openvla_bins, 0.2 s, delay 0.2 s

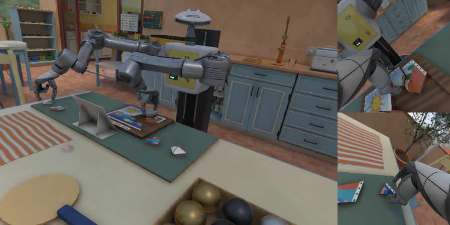R -633 -76 1109, -10 93 36, -93 5 -37, 26, tips 14 22 134, 16 80 135, 6 47 80, -11 44 71. L -87 -9 1041, -3 90 43, -67 30 -68, 34, tips 12 -11 134, 16 -75 136, 7 -48 68, -11 -47 60. Base. Camera 444, 8 -92 -37

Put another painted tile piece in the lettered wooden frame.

129 130 128 128 128 128 62 128 128 128 128 128 128 128 128 128 128 128 128 129 128 129 128 127 129 48 128 128 128 128 128 128 128 128 128 128 128 128 128 128 128
